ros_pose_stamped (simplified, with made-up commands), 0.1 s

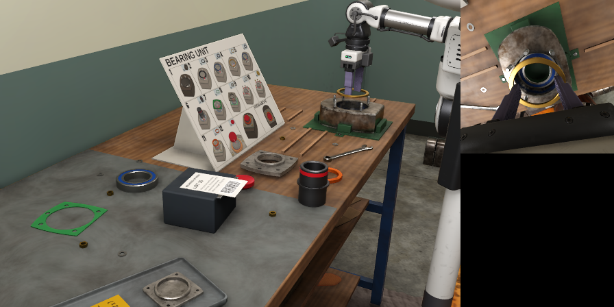R 757 -160 963, 0 0 -100, 45 -89 0, 59. Base. Camera -386 851 1360, 82 -43 -38, -46 -89 0
pose: {position: {x: 0.7566, y: -0.1596, z: 0.9631}, orientation: {x: -0.973, y: -0.232, z: 0.002, w: 0.001}}
gripper: {position: 0.0587}
base: {forward: 0.0000, left: 0.0000, turn_left: 0.000}

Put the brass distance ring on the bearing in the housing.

pose: {position: {x: 0.7567, y: -0.1596, z: 0.9571}, orientation: {x: -0.973, y: -0.232, z: 0.002, w: 0.001}}
gripper: {position: 0.0648}
base: {forward: 0.0001, left: 0.0001, turn_left: 0.000}
